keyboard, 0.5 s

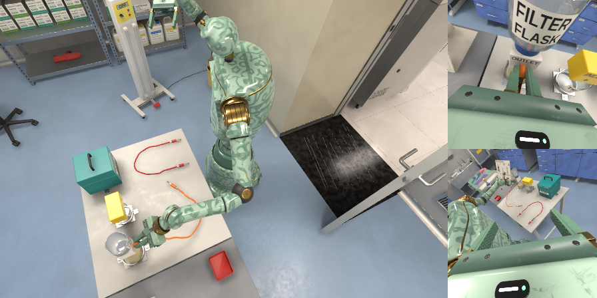R -265 645 1109, -12 45 -88, -96 18 22, 110. L -306 1035 208, -75 57 -35, -42 0 91, 14. Base. Camera 1162, 3 84 54, 100 -4 0

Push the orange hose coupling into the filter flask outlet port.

L> z32
